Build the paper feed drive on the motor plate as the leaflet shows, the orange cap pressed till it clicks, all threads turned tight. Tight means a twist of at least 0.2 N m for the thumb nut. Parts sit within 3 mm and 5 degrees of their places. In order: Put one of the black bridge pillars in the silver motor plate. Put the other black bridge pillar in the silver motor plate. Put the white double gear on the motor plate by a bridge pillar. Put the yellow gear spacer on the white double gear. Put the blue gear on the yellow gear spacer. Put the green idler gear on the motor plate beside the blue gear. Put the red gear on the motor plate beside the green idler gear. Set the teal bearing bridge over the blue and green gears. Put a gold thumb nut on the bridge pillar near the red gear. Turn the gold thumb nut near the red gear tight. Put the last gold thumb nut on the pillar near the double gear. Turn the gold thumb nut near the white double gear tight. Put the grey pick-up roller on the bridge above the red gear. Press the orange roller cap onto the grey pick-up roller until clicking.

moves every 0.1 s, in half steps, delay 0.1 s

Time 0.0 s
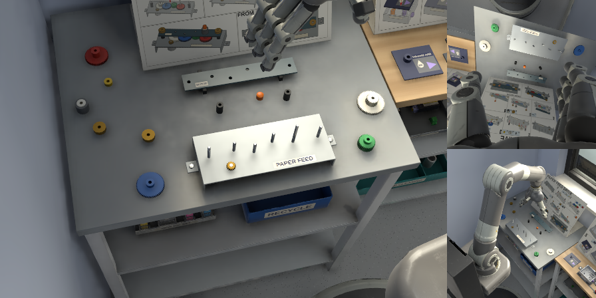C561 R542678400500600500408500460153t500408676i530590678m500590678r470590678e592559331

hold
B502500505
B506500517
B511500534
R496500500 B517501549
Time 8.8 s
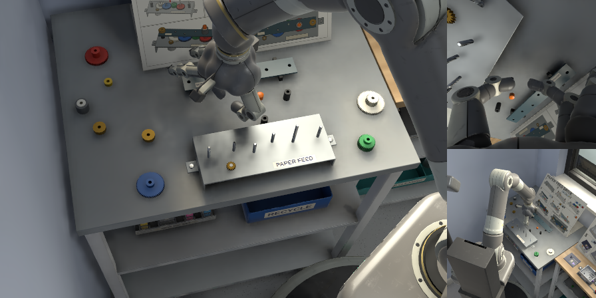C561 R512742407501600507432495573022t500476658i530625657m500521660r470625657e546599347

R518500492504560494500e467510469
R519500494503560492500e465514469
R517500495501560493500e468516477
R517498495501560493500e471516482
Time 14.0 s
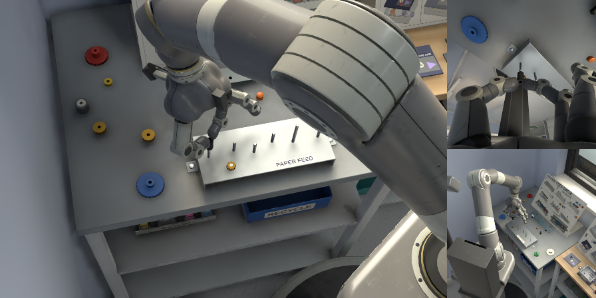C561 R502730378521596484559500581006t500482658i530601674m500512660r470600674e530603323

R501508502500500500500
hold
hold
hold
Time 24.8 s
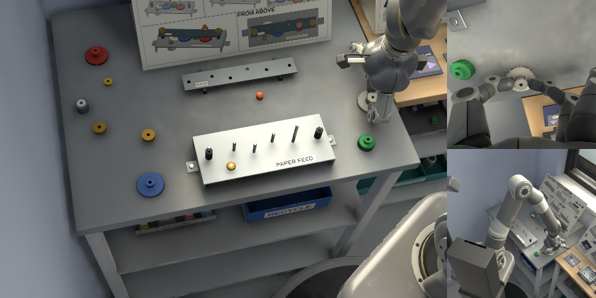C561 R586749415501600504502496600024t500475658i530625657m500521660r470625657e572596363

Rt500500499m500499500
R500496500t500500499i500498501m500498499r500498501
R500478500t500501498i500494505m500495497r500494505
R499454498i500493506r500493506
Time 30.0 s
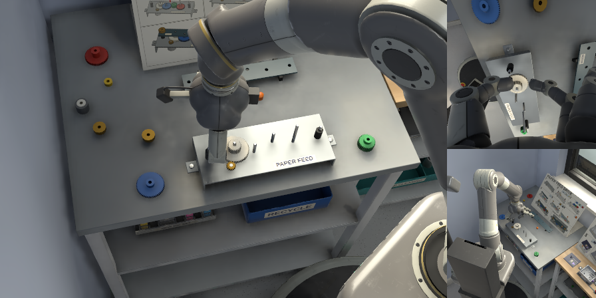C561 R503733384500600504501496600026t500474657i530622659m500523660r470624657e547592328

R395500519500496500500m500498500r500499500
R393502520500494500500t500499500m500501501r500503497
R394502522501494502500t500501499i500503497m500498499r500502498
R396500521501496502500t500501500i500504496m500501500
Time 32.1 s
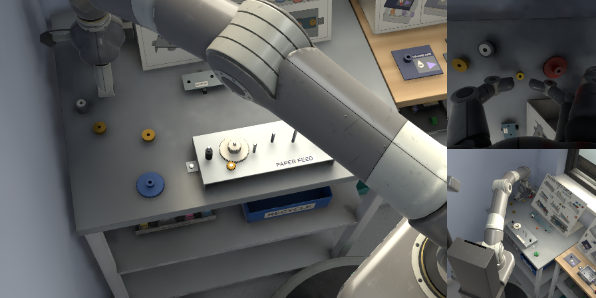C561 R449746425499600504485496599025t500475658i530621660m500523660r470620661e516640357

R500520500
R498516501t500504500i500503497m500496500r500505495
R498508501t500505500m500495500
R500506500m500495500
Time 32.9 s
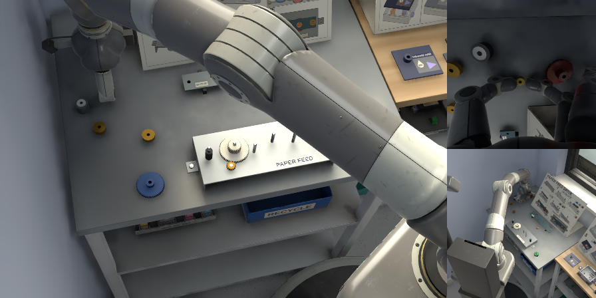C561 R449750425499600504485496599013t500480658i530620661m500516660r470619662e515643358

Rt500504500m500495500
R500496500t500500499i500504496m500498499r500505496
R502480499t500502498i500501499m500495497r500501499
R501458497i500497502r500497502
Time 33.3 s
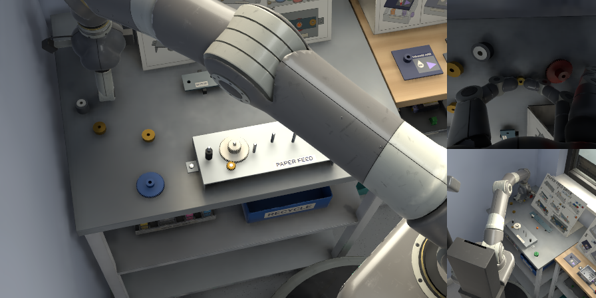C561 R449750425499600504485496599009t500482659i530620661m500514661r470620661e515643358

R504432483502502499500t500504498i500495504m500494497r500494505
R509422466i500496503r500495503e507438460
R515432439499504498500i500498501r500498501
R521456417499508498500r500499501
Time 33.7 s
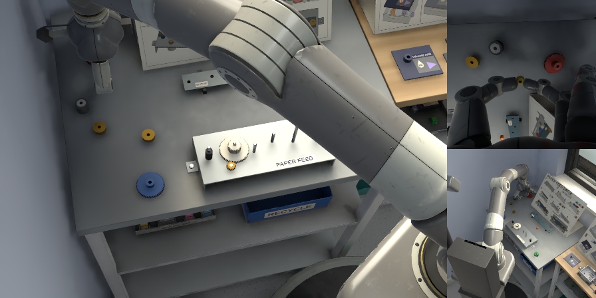C561 R450737421499600505486495599009t500481658i530612668m500513660r470613667e517633353

R529478405499508498500i500501499r500493504
R537492404499508498500
R555500415499508498500r500496502
R575500431499506498500r500495502
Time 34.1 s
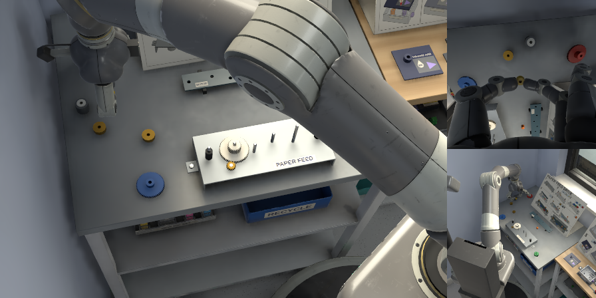C561 R456731401499600505492495600009t500481658i530606671m500513660r470606671e521617338

R591498452499506498500r500495503
R598500471499506498500
R602502480499504498500
R606500483499504498500
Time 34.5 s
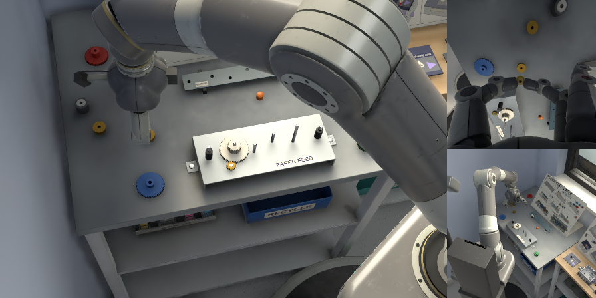C561 R475731390499600505496495600009t500481658i530606671m500513660r470602673e531603330

R604498484499504498500
R604500484499504498500
R604500484499504498500
R603500482499504498500
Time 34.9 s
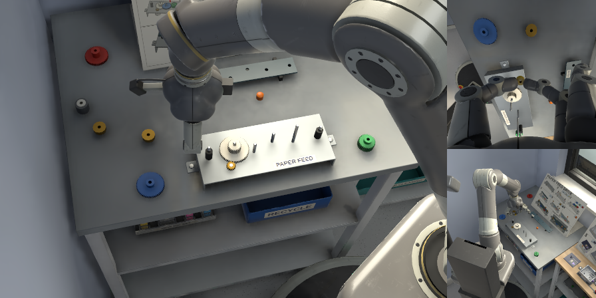C561 R498731386499600505499495600009t500481658i530606671m500513660r470601674e544593328

R598500484499504498500
R588502486
R563508490499502498500
R536512493
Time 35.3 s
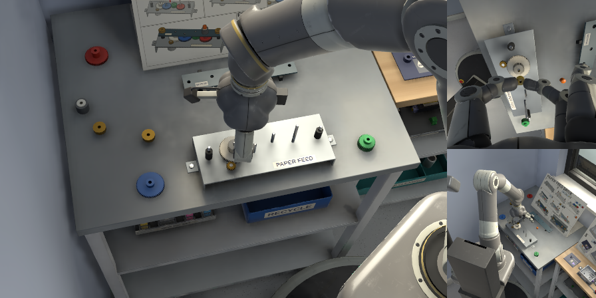C561 R519731382499600505502495600009t500481658i530606671m500513660r470601674e557587326

R514510498
hold
R500500500499500498500
hold
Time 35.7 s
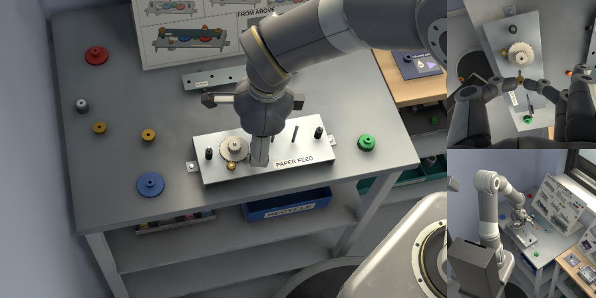C561 R524733381500600505502495600009t500481658i530606671m500513660r470601674e558586327

hold
R500506500498500501500
R498510501496500502500
R498512501
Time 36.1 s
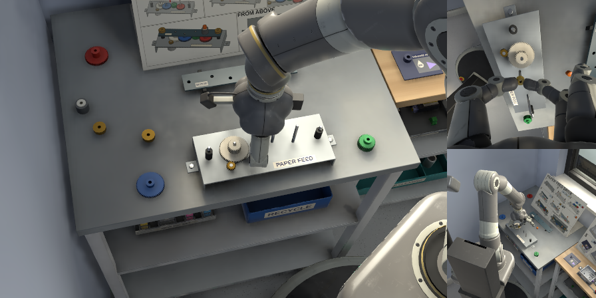C561 R524733381500600504502496600009t500481658i530606671m500513660r470601674e557587327

R500508500498500501500
R500506500
R500506500
hold
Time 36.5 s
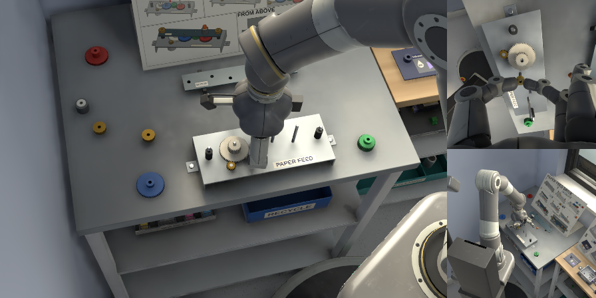C561 R524735381500600503502497600009t500481658i530606671m500513660r470601674e556588329

R500502500
hold
hold
R500514500
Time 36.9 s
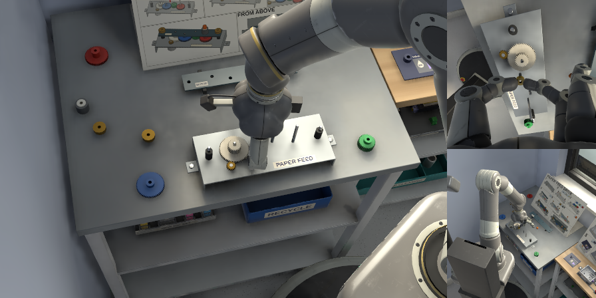C561 R524736381500600503502497600009t500481658i530606671m500513660r470601674e555588329

R500528500
R500532500
R502526499t500503498i500504498m500496498
R502512499t500501499i500501499m500499499
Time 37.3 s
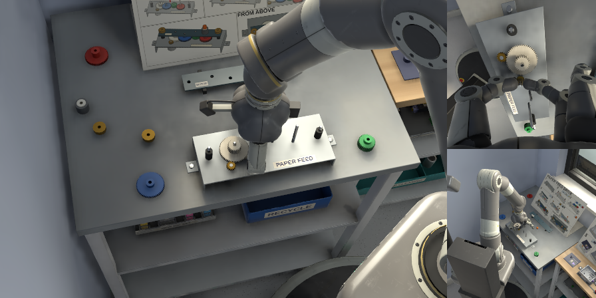C561 R523741381500600502502498600008t500481658i530606671m500513660r470601674e552590332

Rt500499500i500499500m500501500
R500498500t500497500i500498502m500502500
Rt500496500i500500501m500504500
Rt500494500i500508495m500508500r500510494
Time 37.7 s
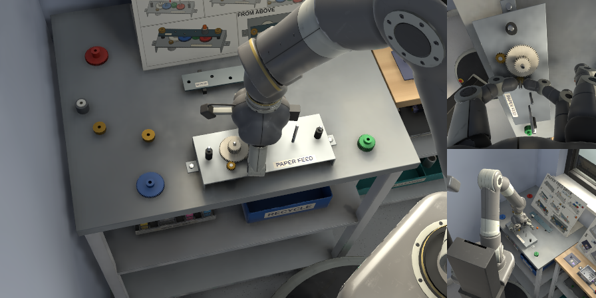C561 R524742381500600503502497600010t500481658i530606671m500513660r470601674e551591333

Rt500497500i500513491r500516490
Ri500508494r500516489
R500496500i500506495r500514490
R500478500i500505496r500509492
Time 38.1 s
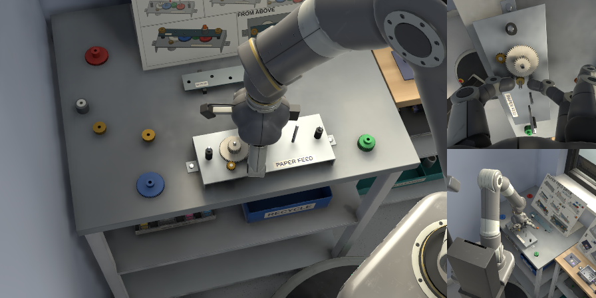C561 R523742381500600503502497600021t500476658i530615665m500521660r470614666e551591333

R493460499500498500500t500499500m500501500r500506495
R465456489500488500500i500505496r500504497
R434462478502476499500i500505496m500501500
R412478473502468499500i500505495
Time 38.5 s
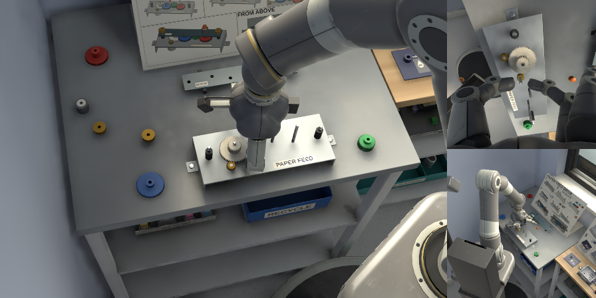C561 R520735380499600503499497600023t500476658i530619662m500522660r470624657e555588329

R401494468502466499500i500505496e462516482
R400500469502464499500i500505496r500501499e454522485
R397500468500464500500
R400502469501464502500i500501499
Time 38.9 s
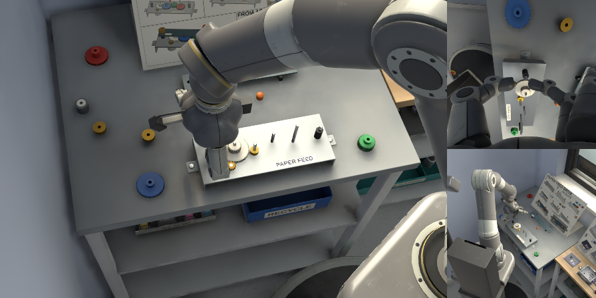C561 R500733374499600504473496596024t500476658i530623658m500522660r470623658e548591324

R404510469501464502500i500501499
R418530472500470500500
R439548480498478501500
R467550490499488503500
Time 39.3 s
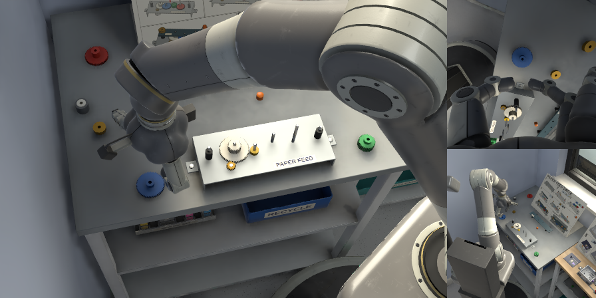C561 R479736367499600504449496586024t500476658i530623658m500522660r470623658e538597324

R490538498
R500520500
hold
R501500502
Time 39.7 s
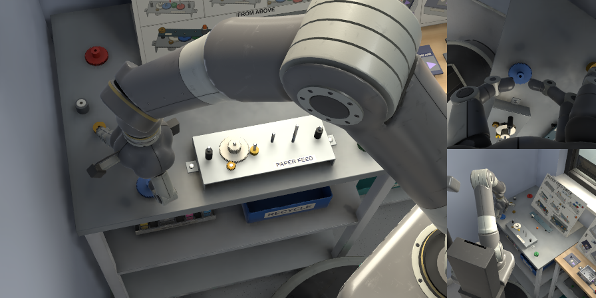C561 R474744366498600504445496583024t500475658i530623658m500522660r470623658e532602326

hold
R501502502
R501510502
R500518500
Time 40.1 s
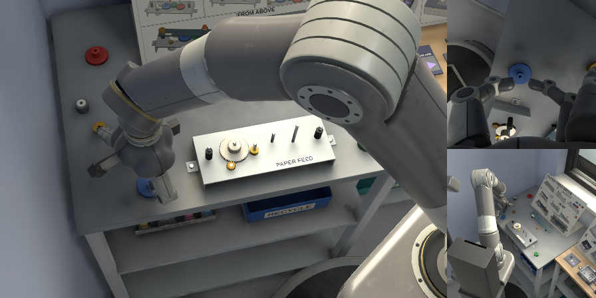C561 R475744366498600504445496583024t500475658i530623658m500522660r470623658e532602326

R500520500
R500514500t500504500m500496500
R500510500t500505500m500495500
R500506500m500495500
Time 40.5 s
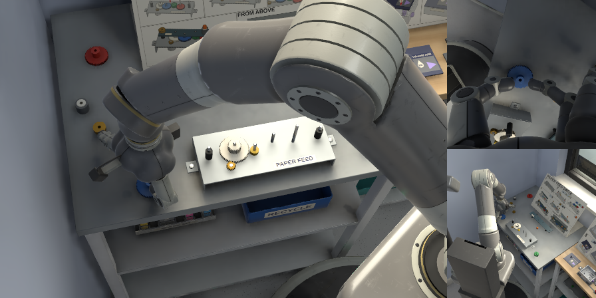C561 R474748366498600503445496583023t500476658i530623658m500522660r470623658e530604327

Rt500504500m500495500
Rt500503500m500495500
Rt500503500m500495500
Rt500504500m500495500
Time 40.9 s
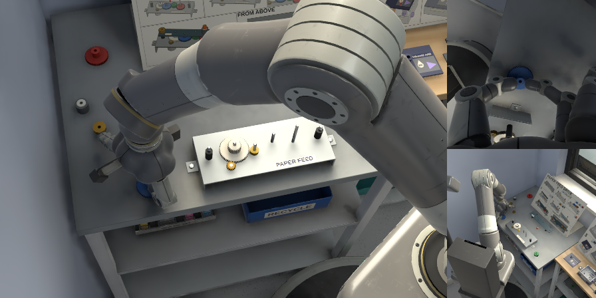C561 R474749366498600504445496583011t500481658i530623658m500515660r470623658e529604327

Rt500504500m500495500
R501498502t500500499i500501499m500498498r500501499
R501482502t500502497i500498502m500495496r500498502
R501460502i500494505r500494505
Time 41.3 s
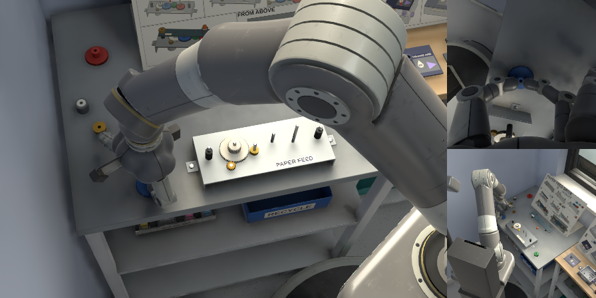C561 R475748366498600504445496583008t500482659i530623659m500513661r470623659e529604327

R507434501t500504498i500492506m500494498r500492506
R515420504i500493506m500495498r500493506
R534420509i500496503r500496503
R557432517
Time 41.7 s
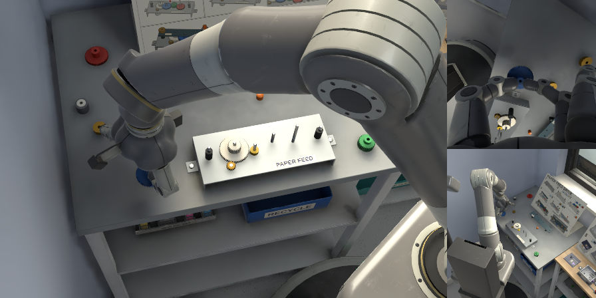C561 R476736367497600504445495583007t500482658i530612667m500512660r470612667e537598325

R576458524
R589484529i500498501m500494497r500498501
R594498531
R596500531i500497502r500497502
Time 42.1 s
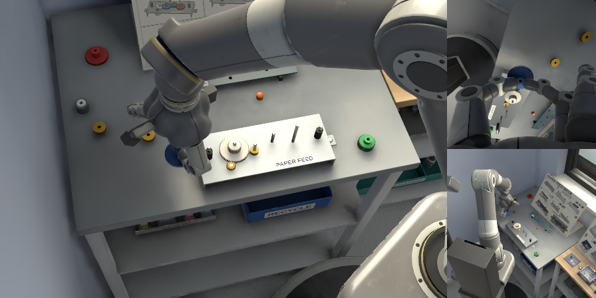C561 R492726371497600504445495583007t500482658i530611668m500513660r470611668e551589325

R595500529i500496502r500496503
R592502528
R585508526i500497502r500498501
R573518523i500495502r500502498
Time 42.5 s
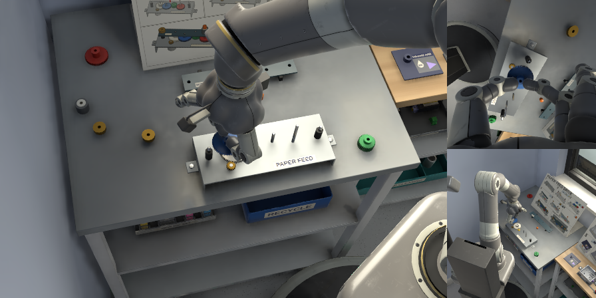C561 R513726378497600504445495583007t500482658i530606671m500512660r470608671e562585327

R546526515
R518526507i500497501r500499501
R505518502i500498501r500495503
R502506499r500496502
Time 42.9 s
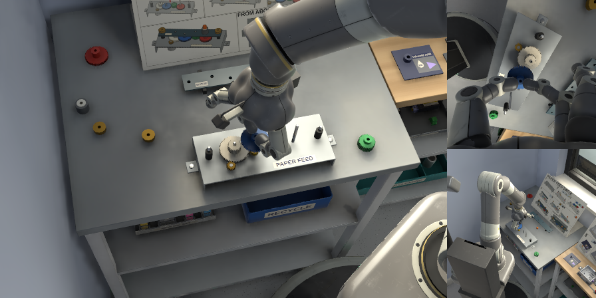C561 R523731381497600503445496583007t500482658i530601673m500512660r470609669e563585329

Rr500500499
Rr500499500
Rr500496502
R500506500499500498500
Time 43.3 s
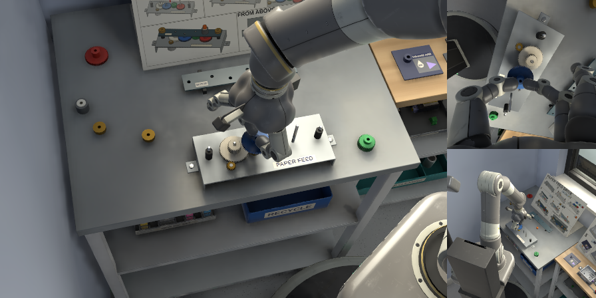C561 R524731381497600503445496583007t500482658i530600674m500512660r470605671e563585330

R500514500498500496500
R500516500
R500512500
hold
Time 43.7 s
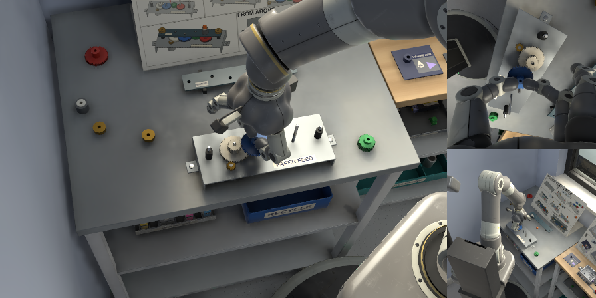C561 R524734381499600503445497583007t500482658i530600674m500512660r470601673e560586331

hold
hold
R500510500
R500520500
